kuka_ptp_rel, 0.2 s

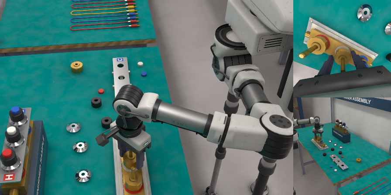R joints -87 97 80 118 79 96 114, 613 192 76, 0 0 -100, 55 -84 0, 56. Torso joints 576. Base. Camera 747 893 959, -18 -72 -67, -97 25 0

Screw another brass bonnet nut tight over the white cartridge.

PTP_REL {A1 -0.22, A2 1.87, A3 1.08, A4 0.04, A5 -1.15, A6 -1.84, A7 -23.64}
